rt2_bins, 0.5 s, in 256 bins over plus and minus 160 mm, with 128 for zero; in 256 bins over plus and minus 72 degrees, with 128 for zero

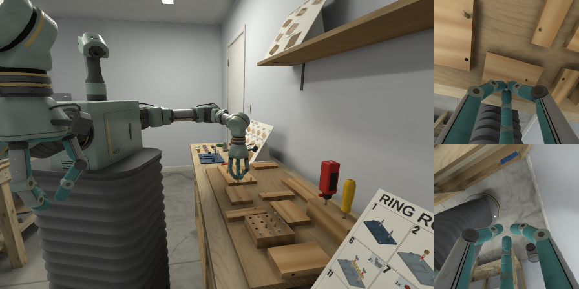R 252 -419 315, 0 0 -100, -59 -81 0, 16, tips 0 -16 147, 14 8 146, -14 8 146. L 502 217 113, 0 0 -100, 91 -42 0, 5, tips 0 10 146, 9 -5 146, -9 -5 146. Base. Camera 558 -668 462, -16 96 -22, 99 17 -1

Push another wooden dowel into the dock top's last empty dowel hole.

0 128 129 128 128 128 128 226 128 128 128 128 128 128 128 128 128 111 190 110 129 128 128 255 128 128 128 128 128 128 128 128 128 128 128 128
